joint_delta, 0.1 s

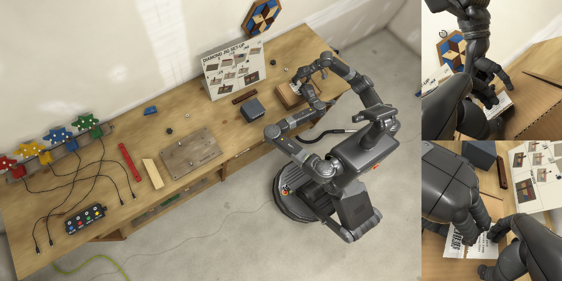R joints 84 31 -51 84 78 -88 -13, 585 -133 83, -5 -10 -99, 53 84 -11, 47, tips 15 15 125, 24 77 126, 6 78 125, -10 40 66, -21 39 59. L joints 86 13 -81 114 11 -84 77, 524 -103 91, 51 -19 -84, -79 27 -54, 20, tips 16 -28 124, 23 -63 125, 6 -63 125, -10 -40 66, -21 -39 59. Torso joints 174. Base. Camera 89 831 1409, 33 -18 -93, -53 -85 -3

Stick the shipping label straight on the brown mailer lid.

R498497494495497497499505t500500500i500506501m501505501l499500499 L501500501499501500500497t499497500i500501500m500500500r500500500l500500500 B500500500
